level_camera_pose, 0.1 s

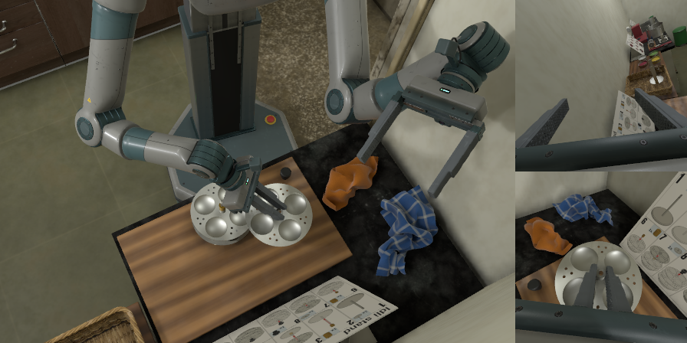R 106 1184 459, 66 73 -18, -26 -1 -97, 17. L 268 756 368, -56 29 -77, -66 40 63, 128. Camera 1355, 4 90 43, 100 -4 0
R526796365566573482474499403017 L567689342444529423434540563128

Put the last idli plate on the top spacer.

R510790369565573480471500404000 L567689342444529423433540563128
